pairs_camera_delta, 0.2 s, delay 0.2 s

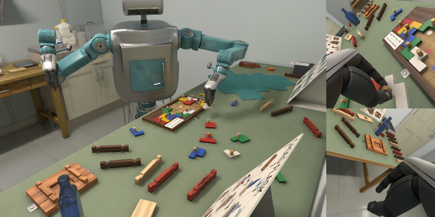R -476 -100 1009, 3 90 43, 20 42 -89, 12, tips 15 28 125, 15 65 126, 7 43 74. L 223 -31 1090, 3 90 43, 63 -36 69, 2, tips 15 -33 125, 16 -56 126, 6 -44 69. Base. Camera 1310, -3 -90 -43

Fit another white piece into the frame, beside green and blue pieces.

R: position x=+0 y=+0 z=+0 grip=+1 thumb thumb_x=+0 thumb_y=+0 thumb_z=-1 index index_x=+0 index_y=+0 index_z=+0 middle middle_x=+0 middle_y=+0 middle_z=+0 | L: position x=-47 y=-5 z=+8 rotation rx=+1.1 ry=+35.6 rz=+17.1 grip=-2 thumb thumb_x=+1 thumb_y=-5 thumb_z=-1 index index_x=+1 index_y=+4 index_z=-1 middle middle_x=+0 middle_y=+0 middle_z=+0 | base forward=+0 left=+0 turn_left=+0.0
